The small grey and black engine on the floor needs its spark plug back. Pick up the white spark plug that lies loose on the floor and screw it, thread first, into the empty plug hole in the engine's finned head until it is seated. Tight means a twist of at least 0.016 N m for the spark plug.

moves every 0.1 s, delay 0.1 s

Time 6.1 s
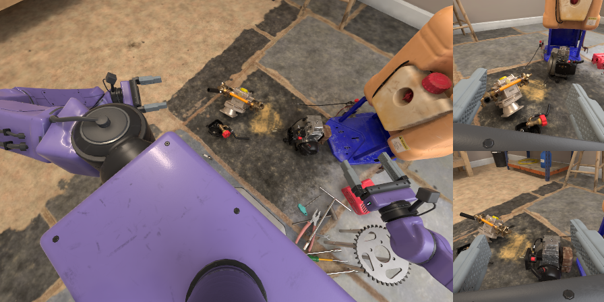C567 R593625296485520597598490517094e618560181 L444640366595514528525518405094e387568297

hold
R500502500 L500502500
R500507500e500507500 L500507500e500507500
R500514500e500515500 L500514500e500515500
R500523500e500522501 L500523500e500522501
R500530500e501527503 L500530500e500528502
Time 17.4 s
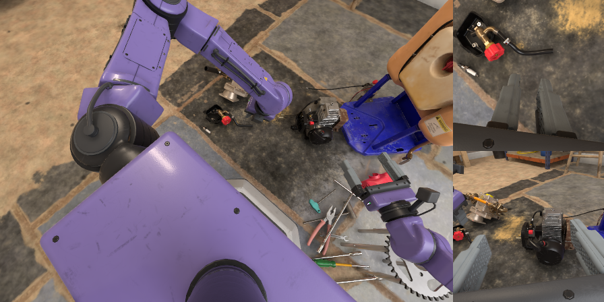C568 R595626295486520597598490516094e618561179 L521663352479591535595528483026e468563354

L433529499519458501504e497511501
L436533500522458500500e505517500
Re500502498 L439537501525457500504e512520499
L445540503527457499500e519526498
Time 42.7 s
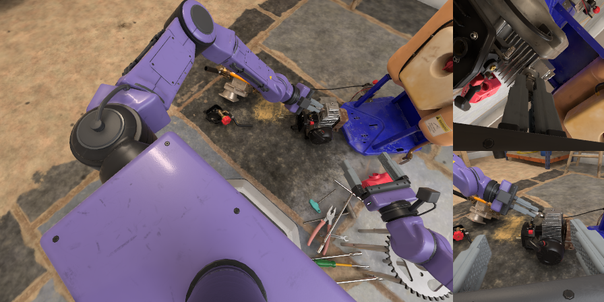C568 R595626295486520597598489516094e618561179 L591657358588547496547415523009e481575351

L500500501569537497500
L500500501569537497500
L500500500569537497500
L500500500569537497500
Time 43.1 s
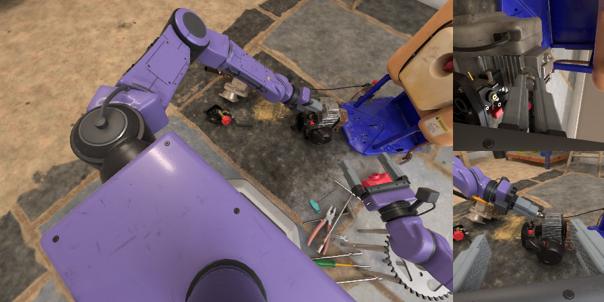C568 R595626295486520597598490516094e618561179 L591657358588547495535428440009e477580351

L500500500569537497500
L500500500565535497500
L500500500547525498500
L500500500526514499500
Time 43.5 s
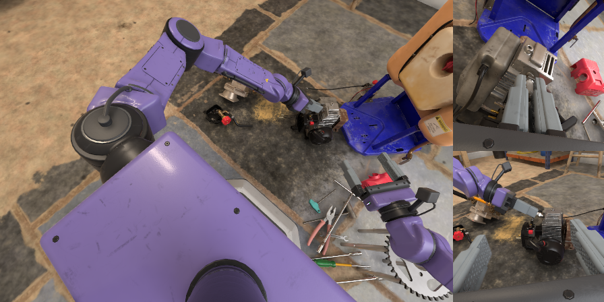C568 R595626295486520597598490516094e618561179 L591657358588547496505481402009e474584351

hold
hold
hold
hold
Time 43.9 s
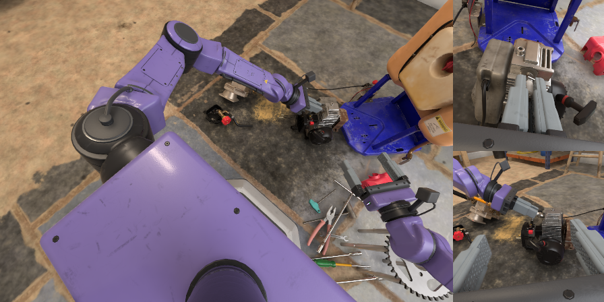C568 R595626295486520597598490516094e618561179 L591657358588547496497496400009e474585351

L500500500500500500515
hold
hold
hold
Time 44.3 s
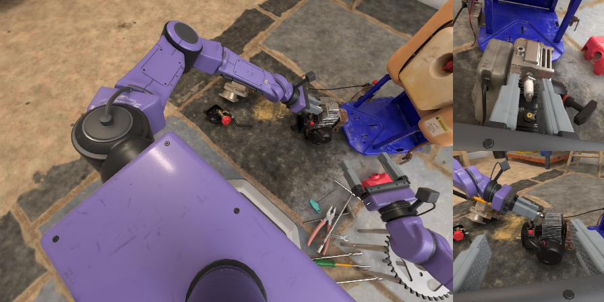C568 R595626295486520597598490516094e618561179 L591657358588547496497496400024e474585351

L500500500489494500500
L500500500469483501500
L500499500450473502500e505493501
L500499500439467502500
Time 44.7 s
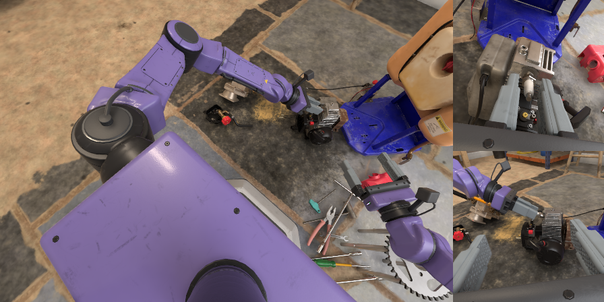C568 R595626295486520597598490516094e618561179 L591657358588547496511471405024e474584351

L500500500434465502500
L500500500433464502500
L500500500433464503500
L500500501433464503500
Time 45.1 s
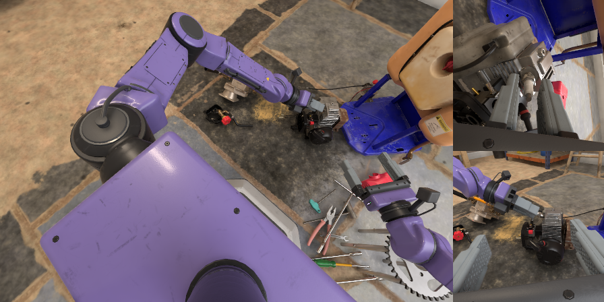C568 R595626295486520597598490516094e618561179 L591657357588547496544415470024e478579351

L500499501433464503500
L500500501433464503500e510488498
L500499500433464502500
L500500501432464502500
